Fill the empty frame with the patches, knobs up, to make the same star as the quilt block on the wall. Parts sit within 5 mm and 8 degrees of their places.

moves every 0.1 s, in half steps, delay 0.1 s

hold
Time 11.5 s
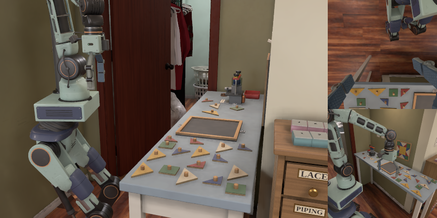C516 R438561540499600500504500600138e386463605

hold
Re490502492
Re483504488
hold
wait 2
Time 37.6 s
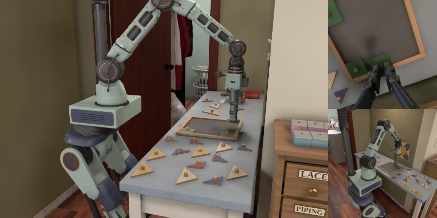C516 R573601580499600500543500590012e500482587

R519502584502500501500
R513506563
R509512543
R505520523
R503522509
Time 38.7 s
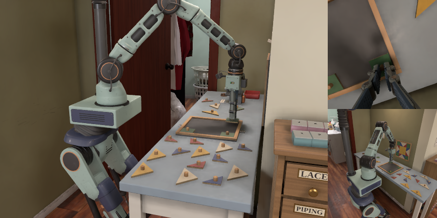C516 R576606598499600501543500590012e504486595

R499510502500502500500
R497514501
R500516500
R502512501
R506508502
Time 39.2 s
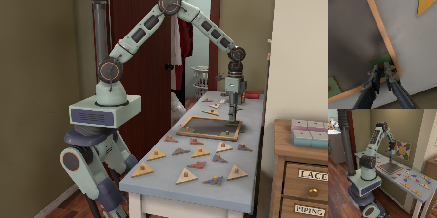C516 R576609598499600501544500590012e505487595

hold
hold
hold
hold
R500500500500500500516
hold
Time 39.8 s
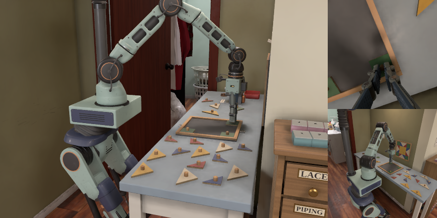C516 R577609599499600501544500590012e506488595

hold
hold
R500498500
R500486500
R501472503
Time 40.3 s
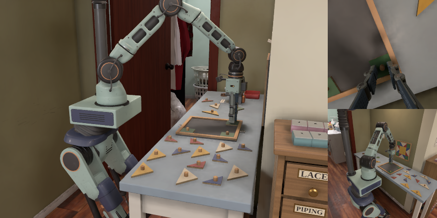C516 R577609599499600501544500590028e506488595

R504468514
R510472528
R515484549
R521496570500498500500
R527502585
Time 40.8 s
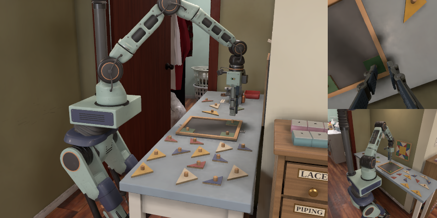C516 R579603607499600501544500590028e505487598

R529502590500498500500
R528500593
R528500593500498500500
R528500593501498498500
R528500593501498498500
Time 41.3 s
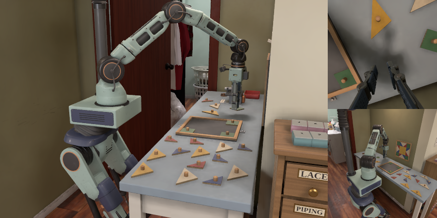C516 R586603631498600500542501591028e510495609

R528500593
R529502592500498500500
R528502587
R526504582501498498500
R520512568
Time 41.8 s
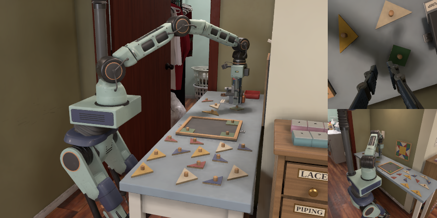C516 R594603656498600499541501591028e516509621

R515520551503498499500
R512526533
R508530520
R503528509
R501520503
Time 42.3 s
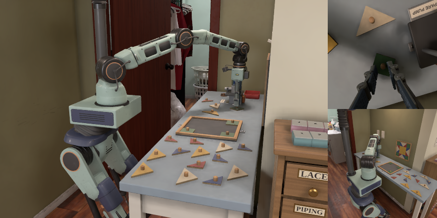C516 R597609666499600500540500592028e520523628

R500512500
hold
hold
hold
hold
R500500500500500500472
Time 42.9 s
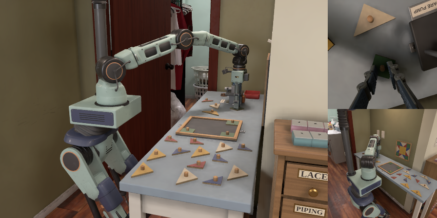C516 R597611666499600501540500592028e520524628

hold
hold
hold
hold
hold
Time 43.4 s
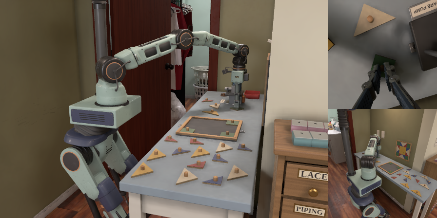C516 R597611666499600501540500592011e520524628

R500496500
R500486500
R499472497
R490464491500496500500
R479460480500492500500
R461464464500488500500
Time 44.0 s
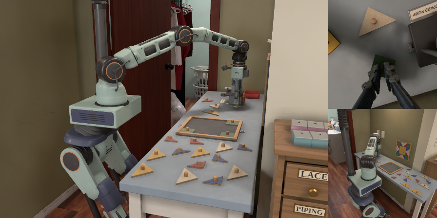C516 R596605665499600501538500592011e519520627

R447474451499484502500
R432486438499480502500
R424496431499478502500
R419500427499476502500
R419502427497474501500
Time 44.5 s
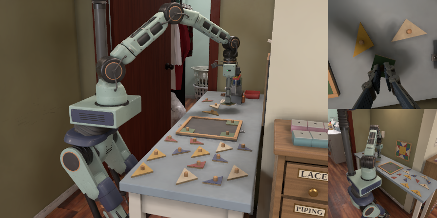C516 R579601650500600501521499598011e508496618

R420502429499476502500
R419502427499476502500
R421500428499476502500
R418500429499476502500
R420500429499476504500
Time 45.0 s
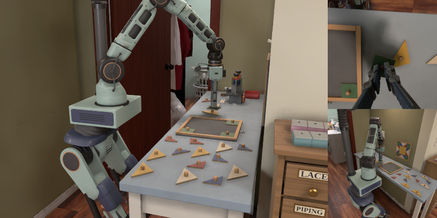C516 R558601630500600501498499600011e493479605

R420502429499476504500
R430502437499478502500
R443504448499482502500
R459510463497486501500
R475516479497492501500
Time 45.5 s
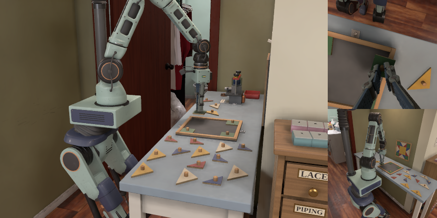C516 R540601613499600501478499598011e480470596

R489520490
R497520497
R500514500
R500504500
hold
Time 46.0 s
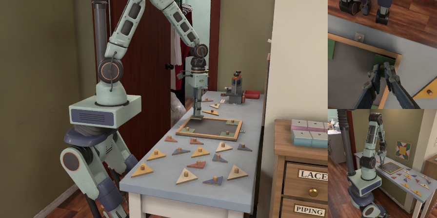C516 R537606611499600500476500597011e481470595

hold
R502506501
R502512501
R500514500
R500514500
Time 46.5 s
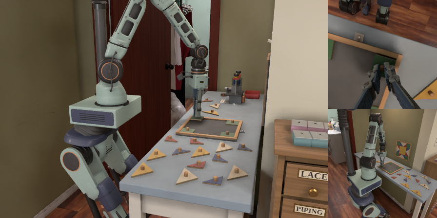C516 R537607611499600500476500597011e482471596

R499512502
R499508504
R499504504
hold
hold
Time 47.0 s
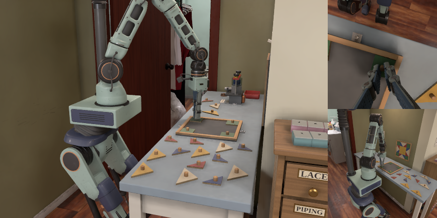C516 R537609612499600500476500597011e484472596

hold
R500500500500500500516
hold
hold
hold
R500492500
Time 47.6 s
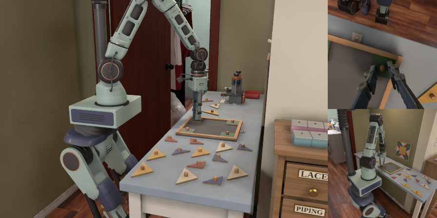C516 R537609612499600500476500597028e484472596

R500478500
R504468508
R510470520
R520478540
R529490560500502500500
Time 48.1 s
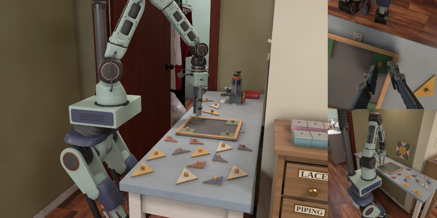C516 R538604614499600500476500597028e480470596

R538498576e528518537
R545500586
R548500592
R548500592501502498500
R548500592
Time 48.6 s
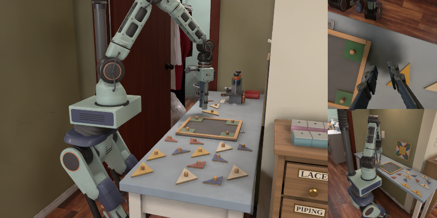C516 R548602634499600500477500597028e488476606

R548500592
R548500592502502501500
R548500592
R546502591501502498500
R543502586
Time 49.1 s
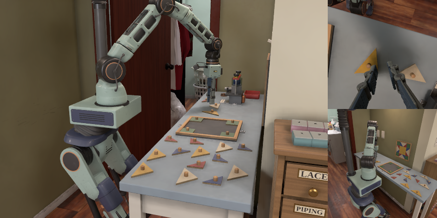C516 R561602659498600500479500598028e499487618

R538508576
R532518557
R522524541
R515528524
R506526513
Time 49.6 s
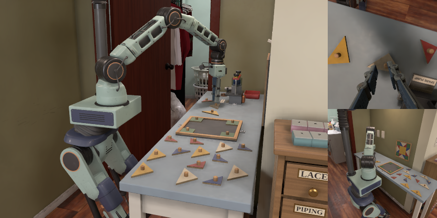C516 R570606678499600499480501598028e506501629

R503524505
R500516500
R501508498
hold
hold
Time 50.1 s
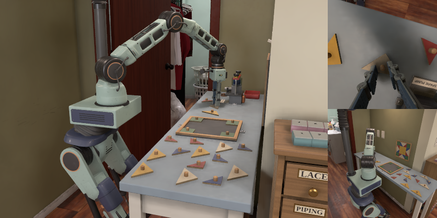C516 R571611679499600500480500598028e508504631

hold
hold
R499498502
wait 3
R500500500500500500472
hold
hold
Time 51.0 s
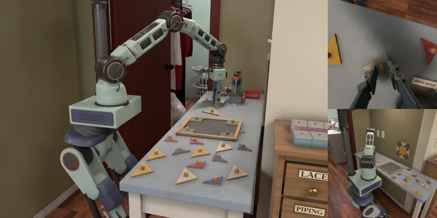C516 R571611679499600500480500598027e508504631

hold
hold
hold
R500494500
R500480500
